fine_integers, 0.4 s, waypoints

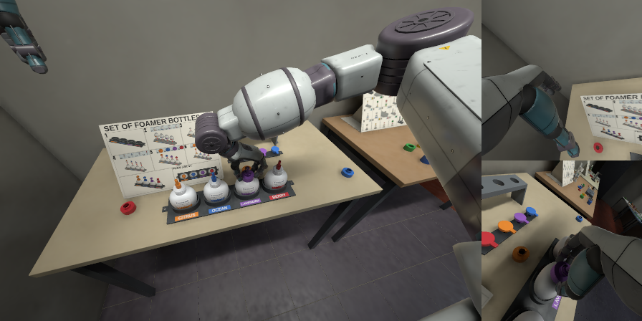R 605 -147 119, 0 0 -100, 8 -100 0, 39, tips 13 27 152, 35 85 154, 10 88 155. L 699 300 502, -2 0 -100, -85 -52 1, 119, tips 21 14 152, 30 -130 154, 6 -130 154. Base. Head -14 44. Camera 215 -20 578, 70 -18 -69, -25 -97 0
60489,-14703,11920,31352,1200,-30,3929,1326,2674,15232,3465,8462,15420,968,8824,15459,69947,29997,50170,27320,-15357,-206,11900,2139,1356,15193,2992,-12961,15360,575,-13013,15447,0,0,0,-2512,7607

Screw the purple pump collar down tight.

60485,-14712,11819,31122,4231,-83,2537,2215,3390,15240,3274,8205,15417,878,8336,15335,69966,29983,50159,27321,-15357,-210,11900,2136,1352,15193,2991,-12958,15360,575,-13009,15449,18,-18,3,-2507,7606
